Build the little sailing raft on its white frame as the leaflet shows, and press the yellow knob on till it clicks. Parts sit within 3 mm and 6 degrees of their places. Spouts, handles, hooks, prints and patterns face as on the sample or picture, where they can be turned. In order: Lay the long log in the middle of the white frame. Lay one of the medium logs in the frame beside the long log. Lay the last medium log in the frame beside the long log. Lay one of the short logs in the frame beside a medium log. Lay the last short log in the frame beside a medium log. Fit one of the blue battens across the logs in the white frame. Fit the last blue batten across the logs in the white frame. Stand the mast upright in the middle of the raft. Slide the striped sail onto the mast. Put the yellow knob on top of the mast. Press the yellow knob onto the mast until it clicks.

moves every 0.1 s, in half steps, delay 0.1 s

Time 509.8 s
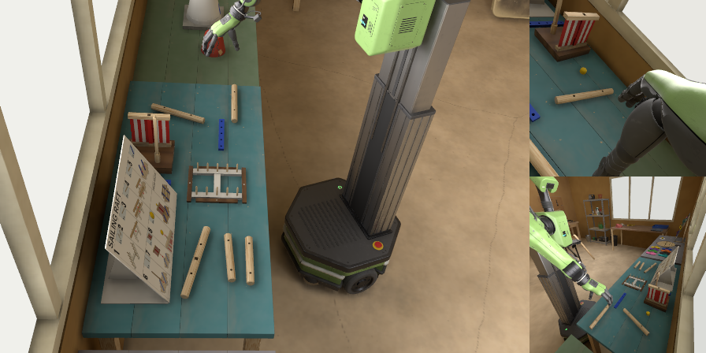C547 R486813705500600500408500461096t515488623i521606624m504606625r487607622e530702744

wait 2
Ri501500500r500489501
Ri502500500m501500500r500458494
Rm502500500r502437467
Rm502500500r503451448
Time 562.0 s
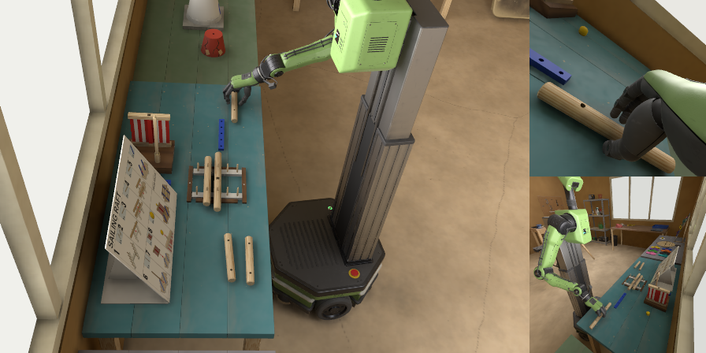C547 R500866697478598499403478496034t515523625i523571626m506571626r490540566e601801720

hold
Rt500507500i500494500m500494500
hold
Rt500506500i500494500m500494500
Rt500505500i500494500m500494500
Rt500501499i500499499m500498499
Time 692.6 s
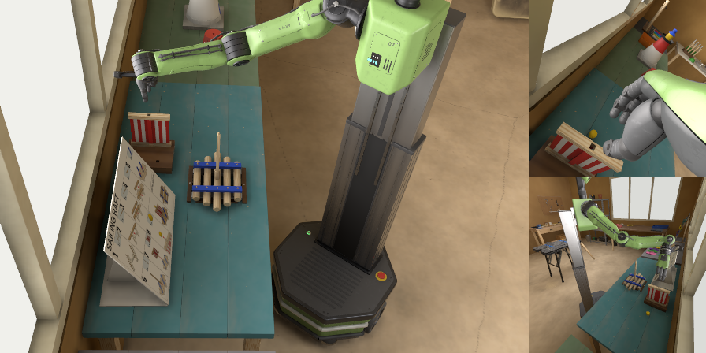C547 R428805624500600503493497600033t515523625i524570625m506570626r490540566e500755624

hold
R502500500500502500500
hold
hold
R500500500
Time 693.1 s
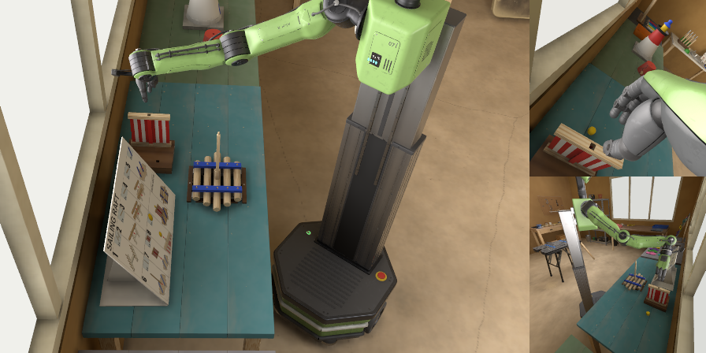C547 R428805625501600502498498600033t515523625i524570625m506570626r490540566e499754622

R500510500e500512502
R500526500e500528502
R500538500e500540502
R500540500e500540502
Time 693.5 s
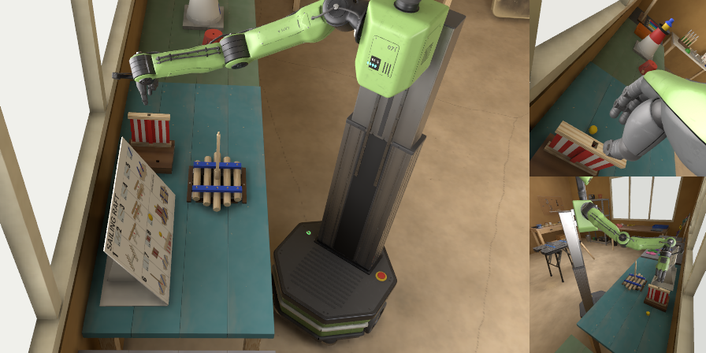C547 R428809625501600502497498600033t515523625i524570625m506570626r490540566e499757622

R500532500e500534500
R500516500e500518500
hold
hold
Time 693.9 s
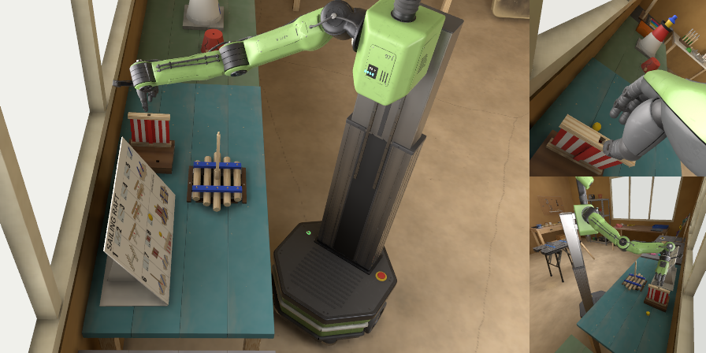C547 R427815625501600502497498600033t515523625i524570625m506570626r490540566e499763622

hold
hold
R502508500
R502516500
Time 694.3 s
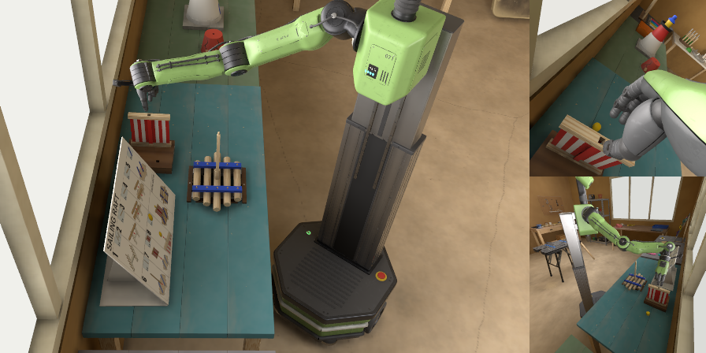C547 R428815625501600502497498600033t515523625i524570625m506570626r490540566e499763622

R502524500
R502530500498500500500
R502534500
R502532500
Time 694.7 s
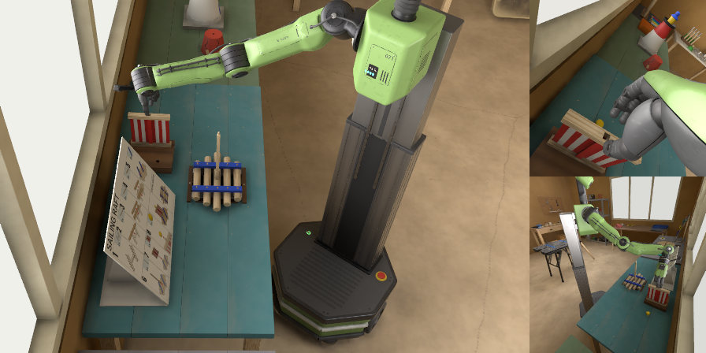C547 R428822625501600501497499600033t515523625i524570625m506570626r490540566e499765621

R502528502
R504524501498500500500
R502520500
R502516498
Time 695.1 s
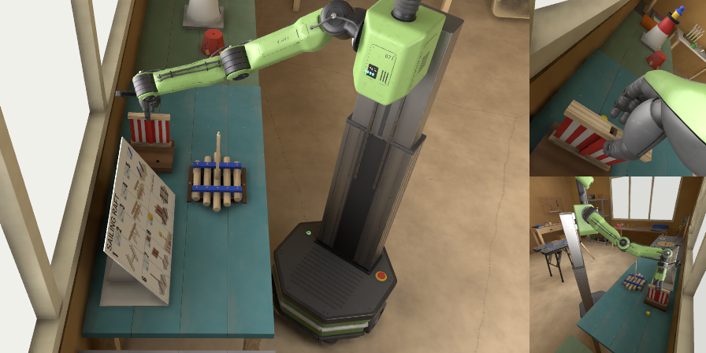C547 R429827625501600500497500600033t515523625i524570625m506570626r490540566e500766620

R502510498
R502506500
hold
R500502500
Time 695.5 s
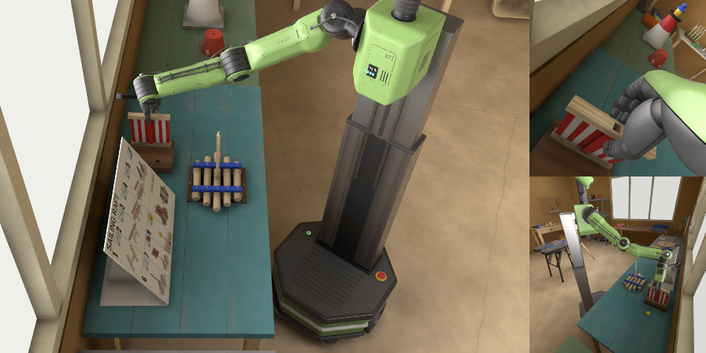C547 R429829625500600500497500600033t515523625i524570625m506570626r490540566e500766619

hold
hold
Rt500506500i500496500m500495500
Rt500507500i500495500m500494500
Rt500507500i500495500m500494500
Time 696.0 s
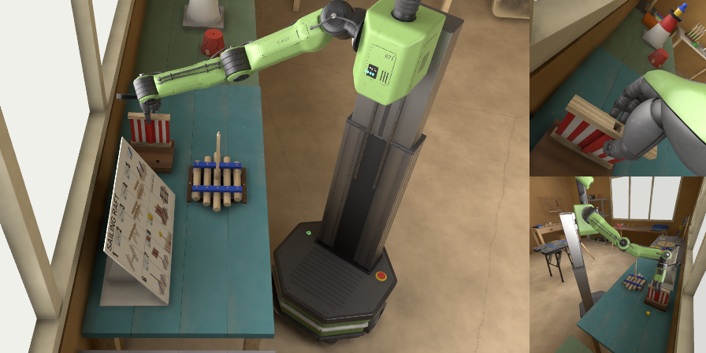C547 R429829625500600500497500600030t515524625i524570625m506569626r490540566e500766619

Rt500506500i500495500m500494500
Rt500506500i500495500m500494500
Rt500506500i500494500m500494500
Rt500500499i499494500m500500499
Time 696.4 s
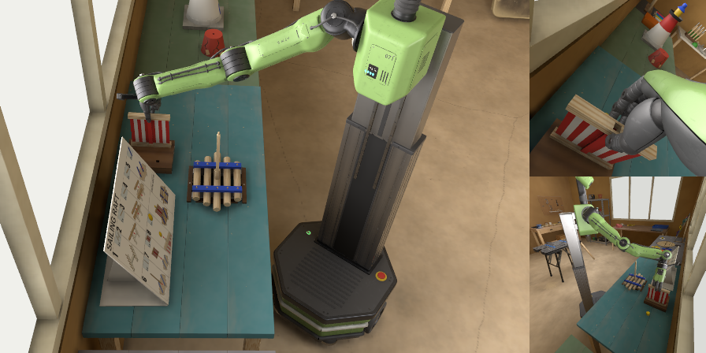C547 R429829625500600500497500600016t515532625i524563626m506562626r490540566e500766619

R500500500t500507498i499498499m500497498
Rt501512496i499498498m500495497r500501498
Rt502515496i499497498m500494498r500500497
Ri499495498r500500497
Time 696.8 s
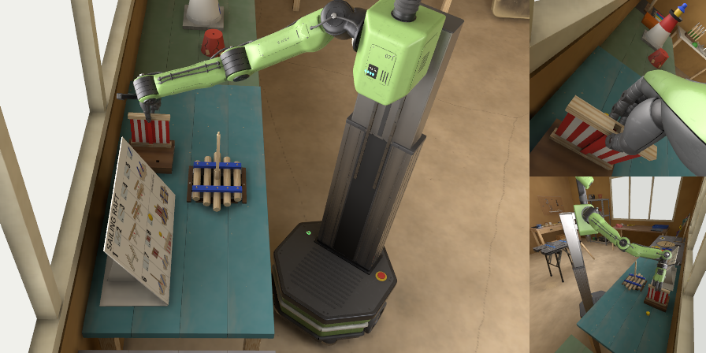C547 R429829625500600500497500600015t515532625i524562625m506561626r490540565e500766619

R500494500r500500497
R500490498t501512496m499493497r500500497
R498480498r500500497
R498472498502500500500
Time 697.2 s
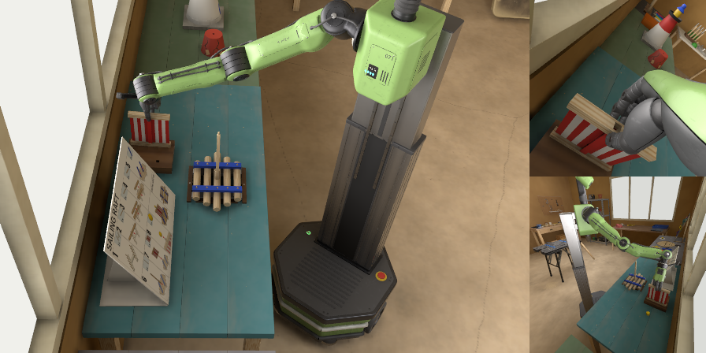C547 R429828625500600500497500600014t515533625i524562625m506561626r490540561e500766619

R497460496m500494498r500501497
R499452494502498498500
R494444485499492496500
R490438475497486494500t500512497r500501498
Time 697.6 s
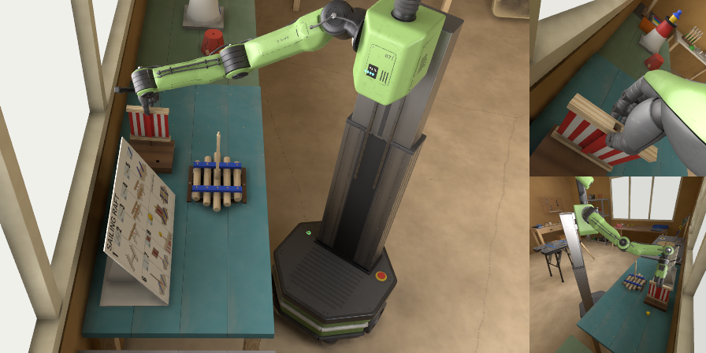C547 R428818624501600501496499600014t515533624i524562625m506561626r490541558e499764621

R487436464493478493500
R484438456491472493500
R483436454491468493500
R485434454491466493500
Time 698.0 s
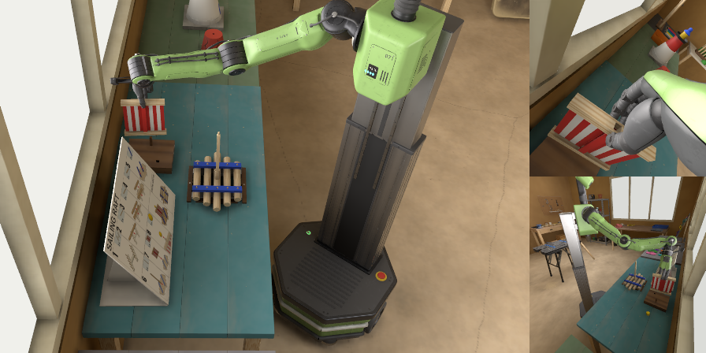C547 R425807617506600497481504598014t515533625i524562625m506561626r490542556e497761620

R486434456491466495500
R488432459493464495500
R490430461495464495500
R493428465495466497500
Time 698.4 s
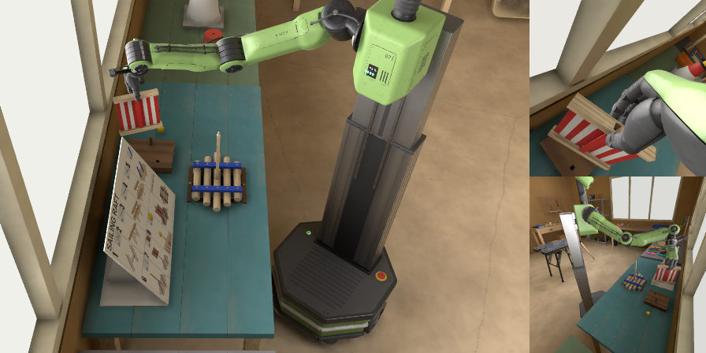C547 R423792607512599494456511589014t515533625i524562625m506561626r490542556e495756617

R493428467496466499500
R495428468498464498500
R498430474498466498500
R501436478500470500500
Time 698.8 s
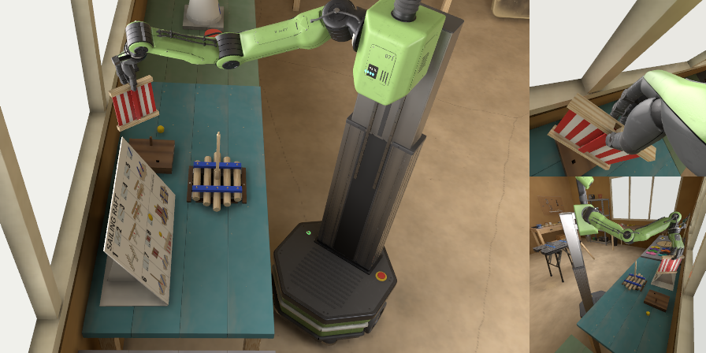C547 R421776600515599495434514574014t515533625i524562625m506561626r490542556e493751615

R502452484500478500500
R501468490500486500500
R499484496
R500494498500498500500
